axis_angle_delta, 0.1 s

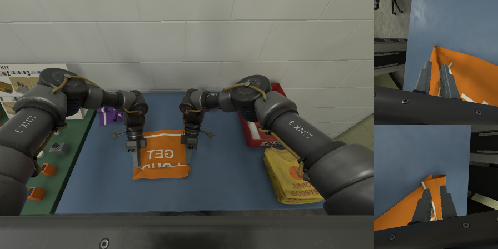R 398 -6 850, -66 13 -74, -75 -8 66, 17. L 380 222 850, -71 -2 -71, 70 2 -71, 17. Base. Head 0 54. Camera 124 1 1509, 58 0 -81, 0 -100 0

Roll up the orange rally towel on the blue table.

right position: 0.0 -0.4 1.0; rotation: 0.61 -0.74 -0.27 9.9; gripper: 2.1
left position: 0.0 0.3 1.2; rotation: -0.73 -0.42 -0.54 19.3; gripper: 2.2
base: 0.0 0.0 0.0
head: -0.1 0.0
